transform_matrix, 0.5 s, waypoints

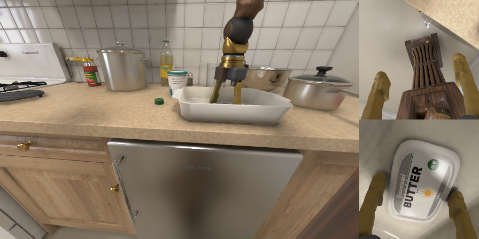R 361 -431 21, 0 0 -100, -95 30 0, 100. L 429 -29 279, 0 1 -100, 0 -100 -1, 100. Head -40 26. Camera 159 -59 159, 68 -58 -45, -64 -76 1
right matrix: -0.304 -0.953 0.003 0.361 -0.953 0.304 0.003 -0.431 -0.004 -0.002 -1.000 0.021; gripper: 0.100
left matrix: 1.000 0.000 -0.001 0.429 0.000 -1.000 0.005 -0.029 -0.001 -0.005 -1.000 0.279; gripper: 0.100
head: -0.700 0.449

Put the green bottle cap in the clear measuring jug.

right matrix: -0.303 -0.953 0.004 0.366 -0.953 0.303 0.003 -0.427 -0.004 -0.003 -1.000 0.052; gripper: 0.060
left matrix: 1.000 0.000 0.000 0.428 0.000 -1.000 0.005 -0.029 0.000 -0.005 -1.000 0.280
head: -0.702 0.449
